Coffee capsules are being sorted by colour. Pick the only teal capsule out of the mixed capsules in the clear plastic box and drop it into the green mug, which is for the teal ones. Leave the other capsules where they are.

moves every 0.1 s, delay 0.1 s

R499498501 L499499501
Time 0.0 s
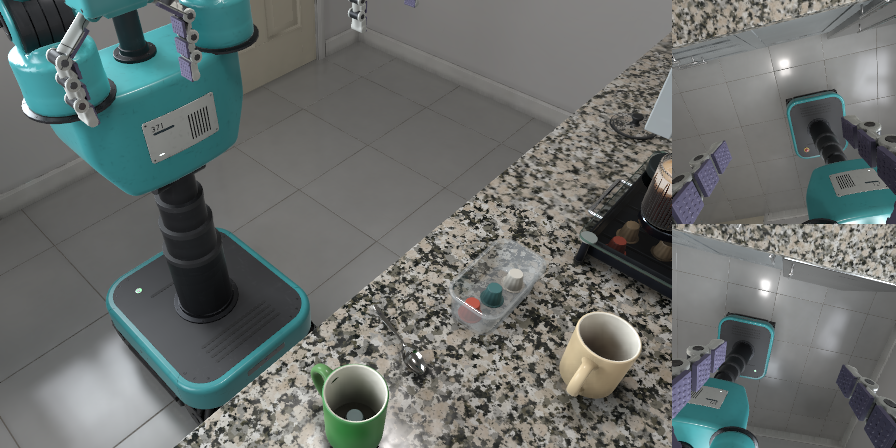C544 R442583387500600500430500428116e378513473 L516597469500600500430500429116e439512541

R504501502
R512504502
R525509503499500499500
R538514504498500498488 L500498501
R550519505497500497500
R559523506496500496477
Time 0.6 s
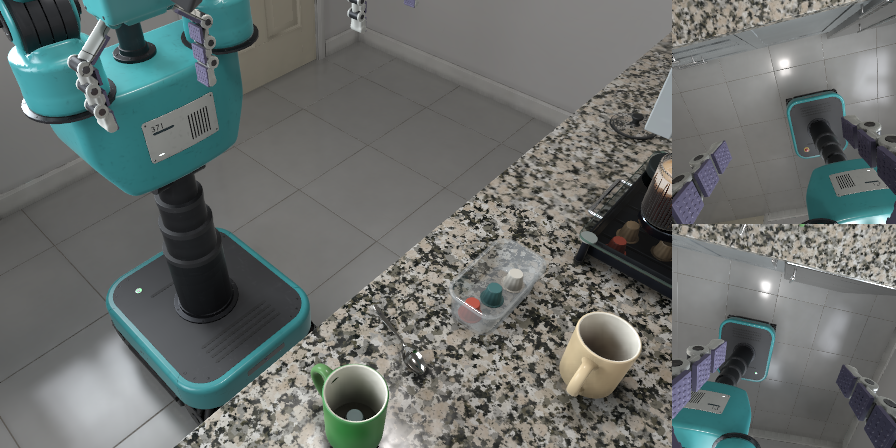C544 R448585387500600499430500428116e380514471 L516597469500600500430500429116e439512541

R564527507496500495500
R566528508495500494490
R566529508495500494500
R566530508495500493488
R566531508494500493500
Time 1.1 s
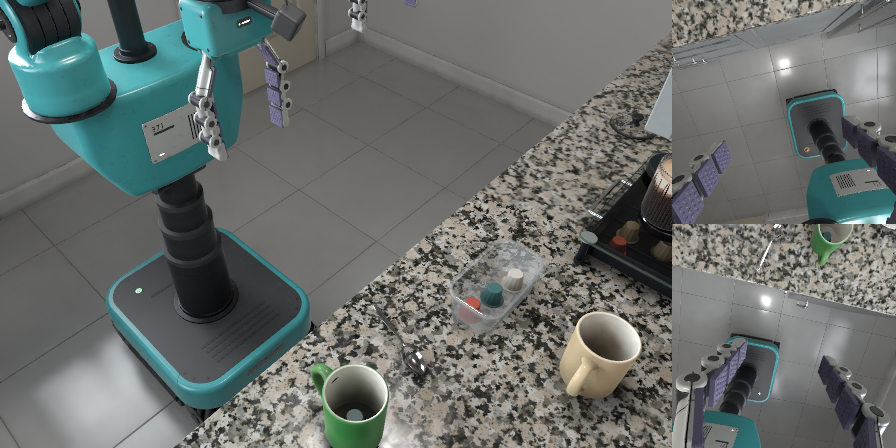C544 R473596389506600493430499429082e390517465 L516597469500600500430500429116e439512541

R566532508494500493488
R565532508494500493500
R565533507494500493488
R564534507494500493500
R563535507494500493489
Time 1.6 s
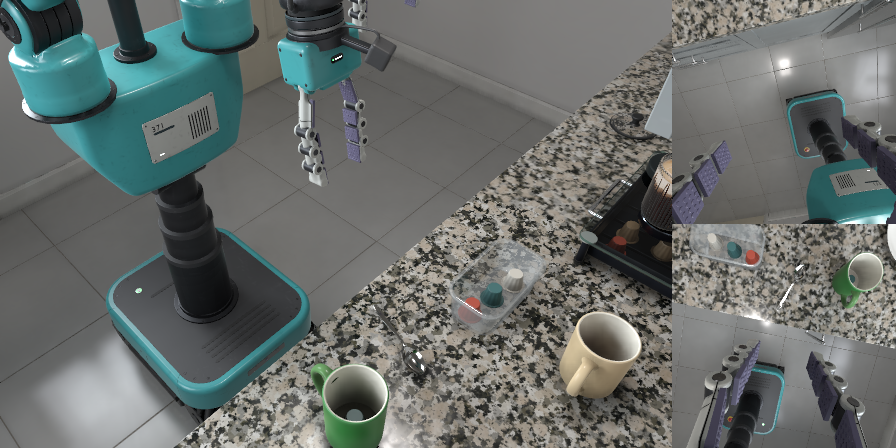C544 R499609392514598486430499429049e404523460 L516597469500600500430500429116e439512541

R562536507494499493500
R562538506494499493497
R561539505495500494500
R560541505495500495500
R557543503496500495500
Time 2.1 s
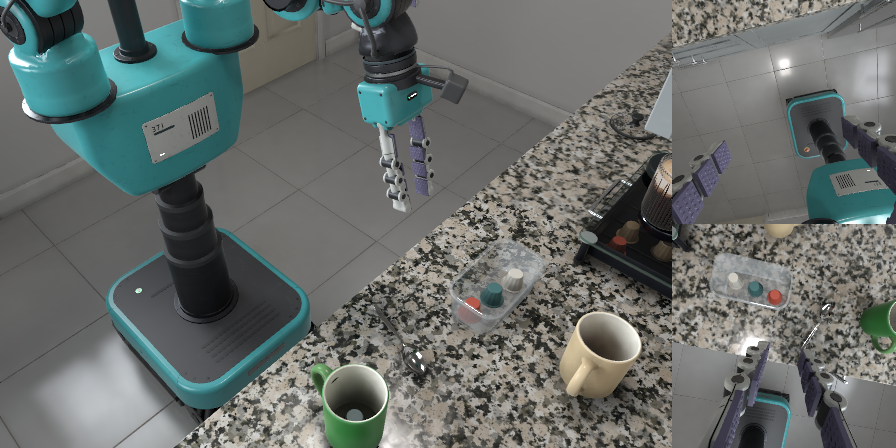C544 R524624394522595478430500428035e420534457 L516597469500600500430500429116e439512541

R555546502496500496500
R548546500497500496500
R541545497
R530539496
R519531495
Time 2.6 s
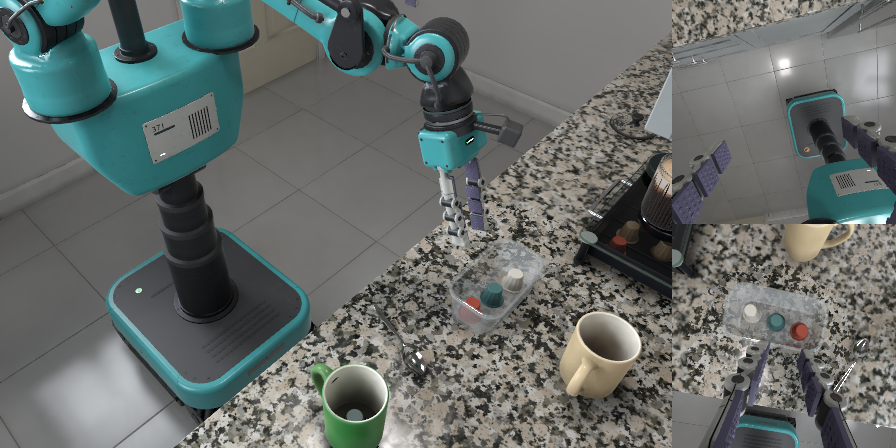C544 R545642394526593474430500429035e436552454 L516597469500600500430500429116e439512541

R510520496
hold
hold
hold
hold
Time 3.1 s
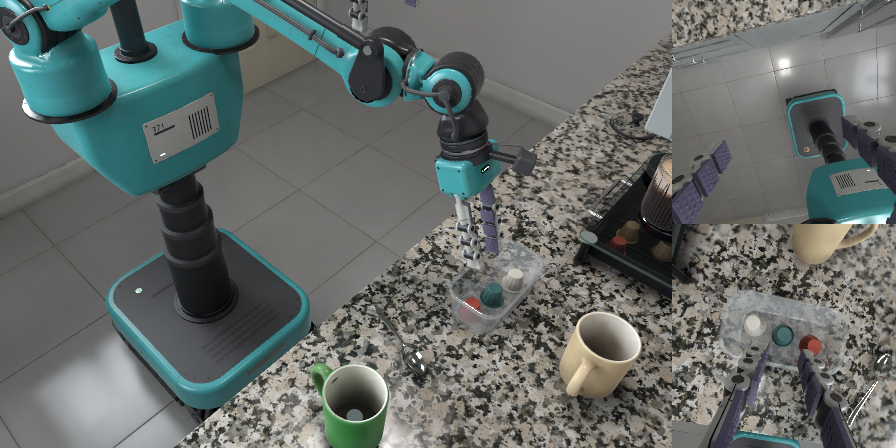C544 R551651393527593474430500429035e441561452 L516597469500600500430500429116e439512541

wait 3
R498497500
R498496500
hold
R498497500
hold
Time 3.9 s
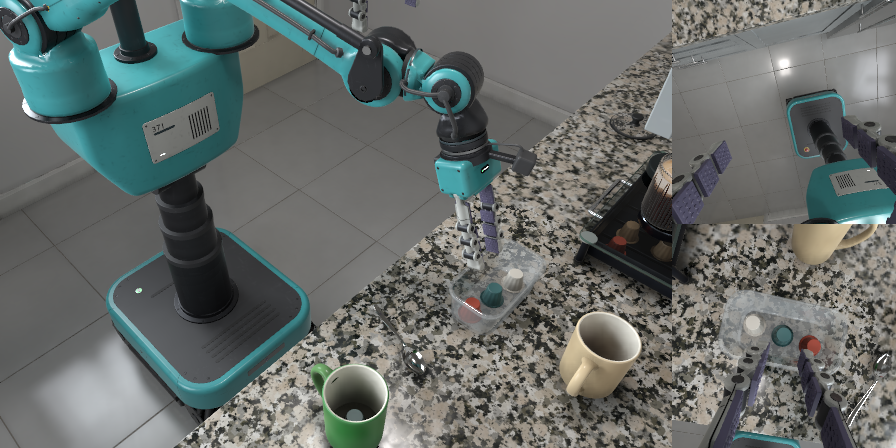C544 R551651393527593474430500429035e441561452 L516597469500600500430500429116e439512541

hold
R501506499
R504515497
R508525494
R509531492
R509531492
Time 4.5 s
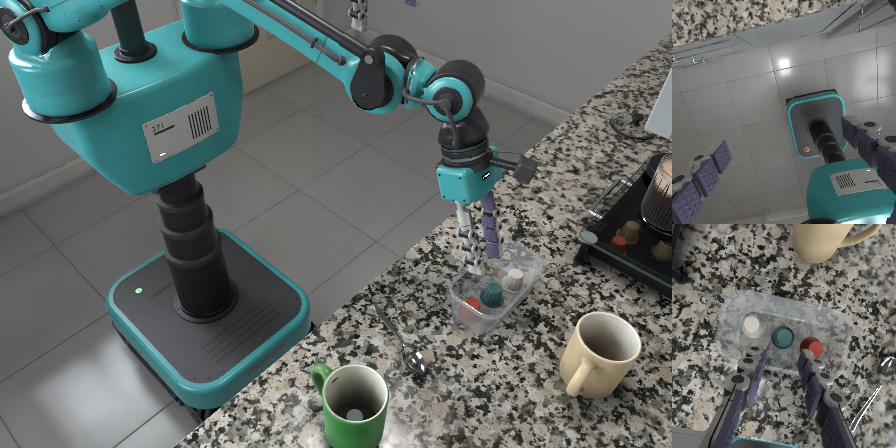C544 R552655392527593474430500429035e442564451 L516597469500600500430500429116e439512541

R507526493
R505521494
R503516495
R502510497
hold
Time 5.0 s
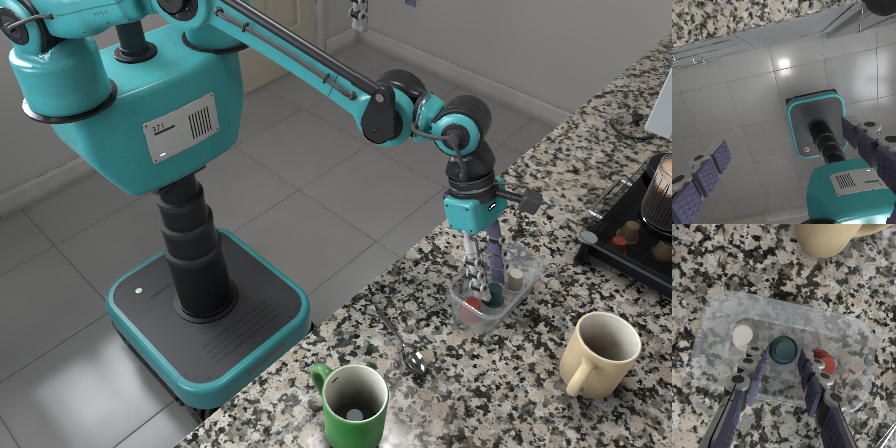C544 R555666389527593474430500429035e446575449 L516597469500600500430500429116e439512541

hold
hold
hold
R498498500500500500487
hold
hold
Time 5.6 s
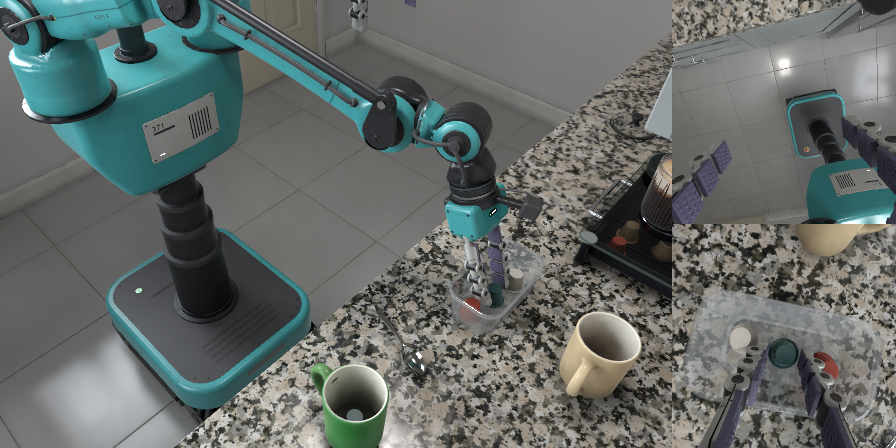C544 R556667389527593474430500429034e446577449 L516597469500600500430500429116e439512541

hold
hold
hold
R498492501
R497484502
R496472504
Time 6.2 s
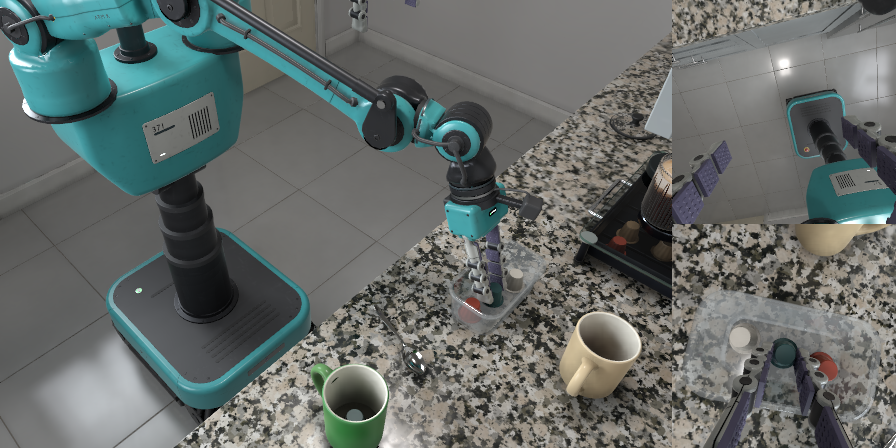C544 R555666389527593474430500429025e446576449 L516597469500600500430500429116e439512541

R494462505
R491450506
R487441505501500501500
R479439496502500502500
R471442485503500502500
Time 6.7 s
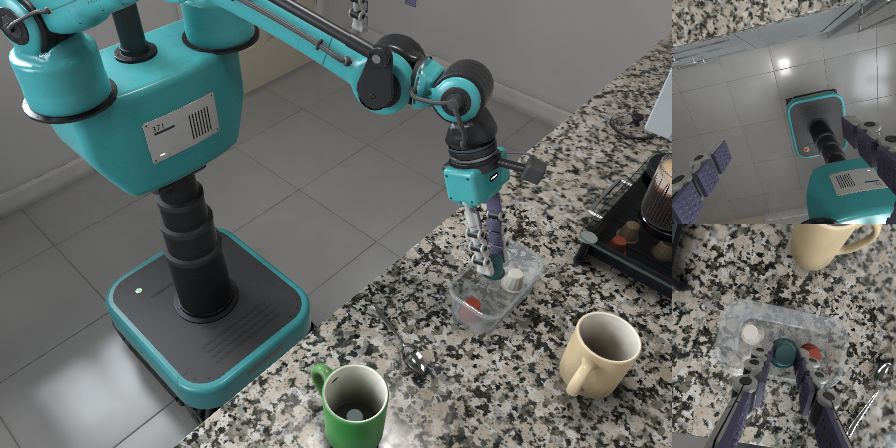C544 R553650391526593474430500428025e443566451 L516597469500600500430500429116e439512541

R462457469503500503500
R456471457503500503500
R452484449504500504500
R451491446504500504500
R450494445504500504500
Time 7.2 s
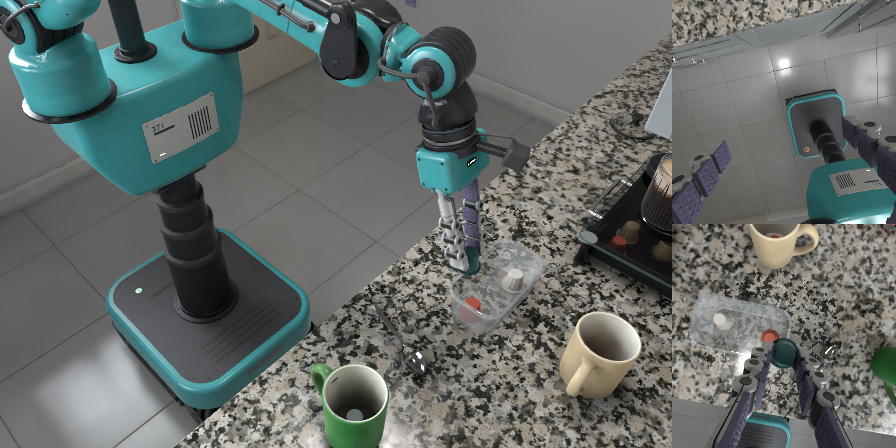C544 R538636377522595478430500428025e434555446 L516597469500600500430500429116e439512541

R451495445504500504500
R451495445504500505500
R451496445504500505500
R451498445503500504500
R452501446503500503500
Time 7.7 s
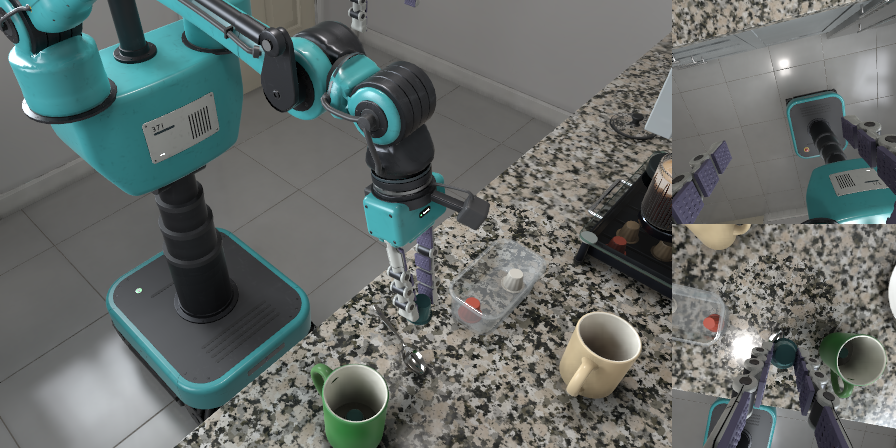C544 R519635356517597484430500428025e428556436 L516597469500600500430500429116e439512541

R455503450502500502500
R461505456502500502500
R469506466
R478505476
R486503487
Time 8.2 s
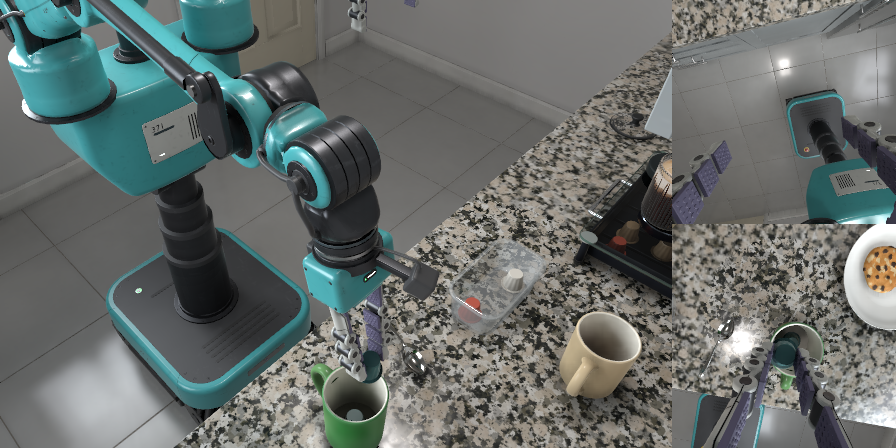C544 R503637337514598487430501428025e423563426 L516597469500600500430500429116e439512541

hold
R497499499
hold
hold
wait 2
R500498502
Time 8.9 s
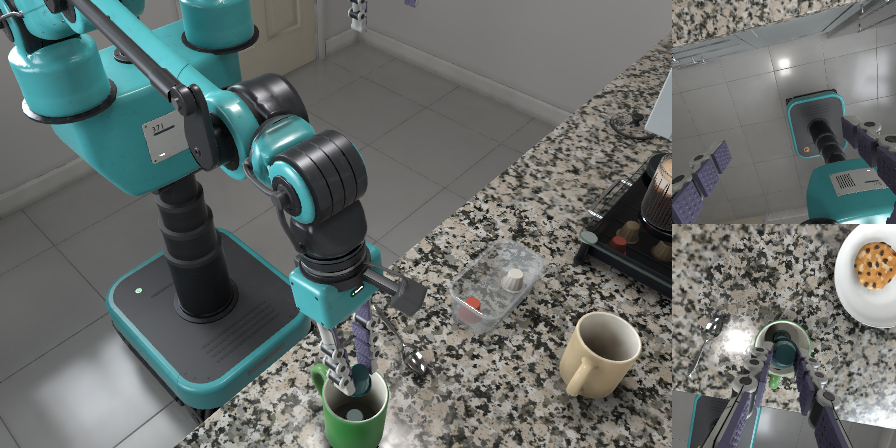C544 R501638335514598487430500428025e422564424 L516597469500600500430500429116e439512541

hold
hold
R499505502
R499511502
R498520502
R499524501
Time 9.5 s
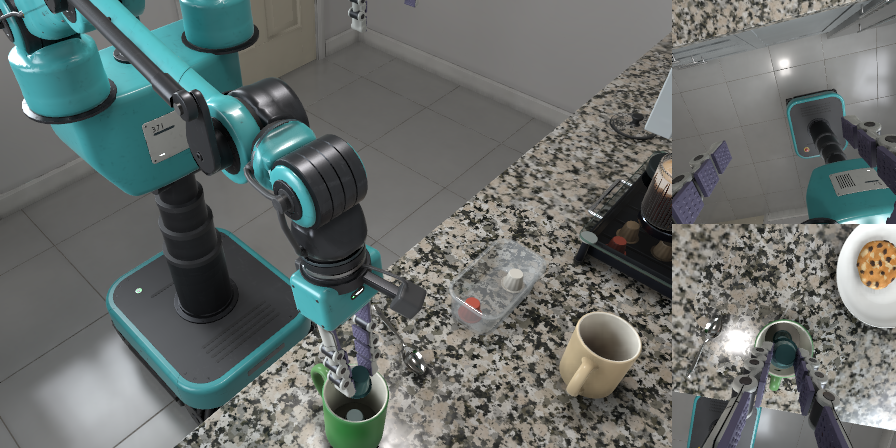C544 R501641335514598487430500428025e422564424 L516597469500600500430500429116e439512541

R499523501
R499518501
R499511501
hold
hold
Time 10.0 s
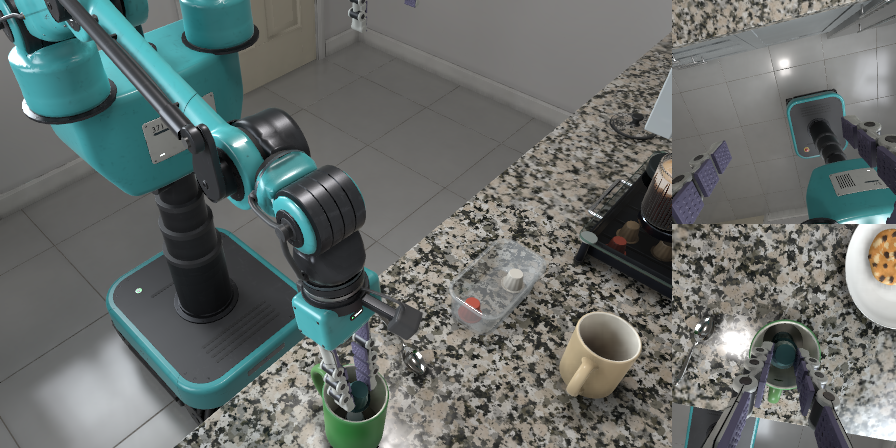C544 R501649335514598487430500428025e423567423 L516597469500600500430500429116e439512541

hold
hold
R499498501500500500510
R499498501500500500506
hold
hold
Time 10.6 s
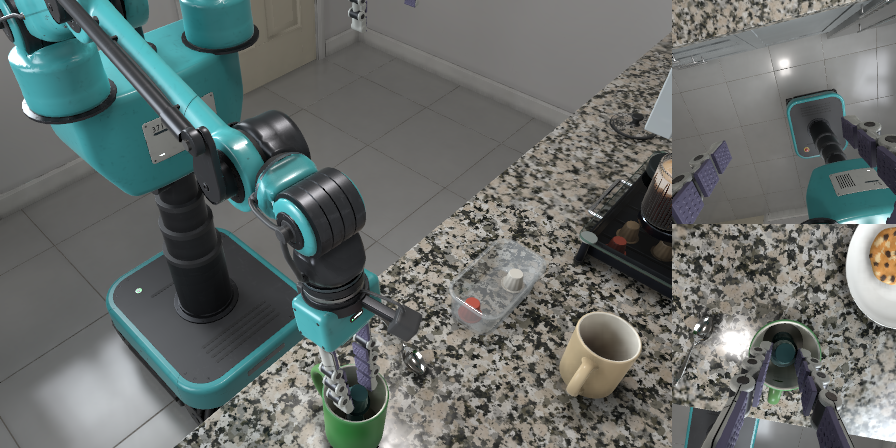C544 R501649335514598487430500428035e423567423 L516597469500600500430500429116e439512541

R499497501
R499491502
R498482503500500500508
R496470505
R493459507500500500540
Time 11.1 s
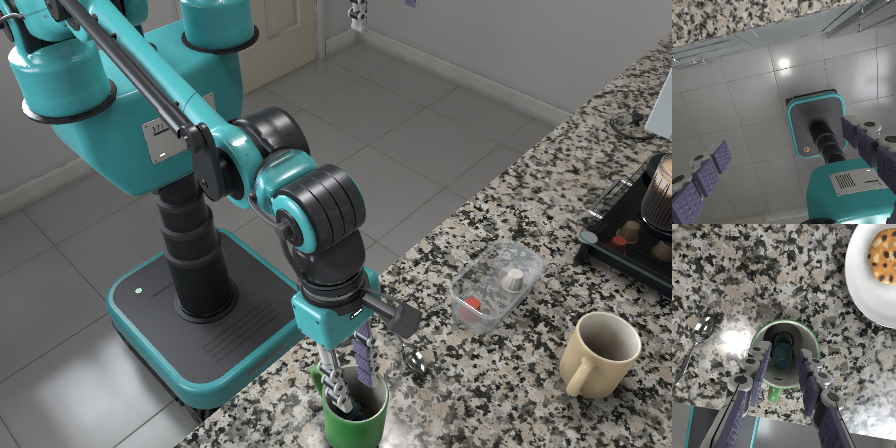C544 R501647335514598487430500428031e422566423 L516597469500600500430500429116e439512541

R490448511500500500540
R486443515500500500540
R485445517500500500534
R484452518500500500529
R486463515
